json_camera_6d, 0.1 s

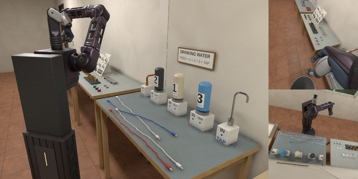R -493 -325 1370, -42 91 8, 28 5 96, 13, tips 13 21 105, 13 57 106, 5 36 63, -8 34 56, -18 33 50. Base. Camera 636, -1 -95 -32
{"arm": {"position": [-0.493, -0.325, 1.370], "rotation": [-0.865, -0.422, 0.273, 0.280, 0.048, 0.959], "gripper": 0.013, "thumb": [0.013, 0.021, 0.105], "index": [0.013, 0.057, 0.106], "middle": [0.005, 0.036, 0.063], "ring": [-0.008, 0.034, 0.056], "little": [-0.018, 0.033, 0.050]}, "base": [0.000, 0.000, 0.000]}

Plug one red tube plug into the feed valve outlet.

{"arm": {"position": [-0.499, -0.308, 1.378], "rotation": [-0.696, -0.607, 0.383, 0.219, 0.328, 0.919], "gripper": 0.013, "thumb": [0.013, 0.021, 0.105], "index": [0.012, 0.057, 0.106], "middle": [0.005, 0.036, 0.063], "ring": [-0.008, 0.034, 0.056], "little": [-0.018, 0.033, 0.051]}, "base": [0.000, 0.000, 0.000]}
